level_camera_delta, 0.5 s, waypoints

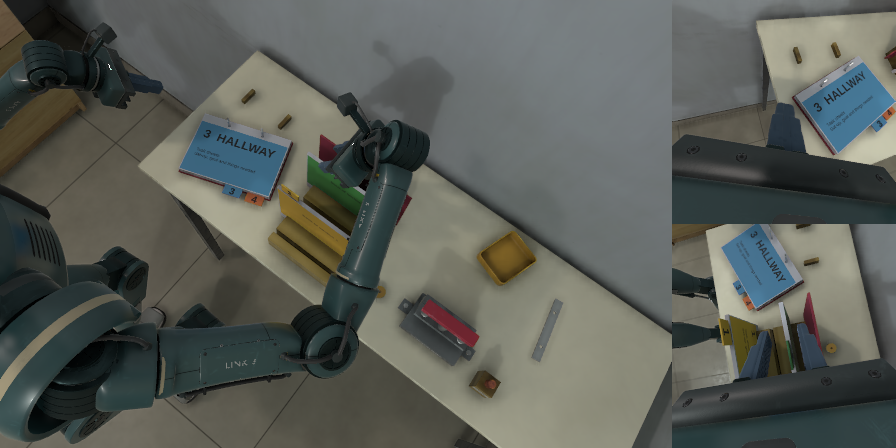R 42 752 388, -42 84 33, 60 -1 80, 34. L -322 832 584, 63 71 32, 46 -1 -89, 0. Base. Camera 1755, 6 94 33, 100 -6 0

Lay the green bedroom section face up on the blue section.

R517552487500500500500 L500500500500500500501 B500500500
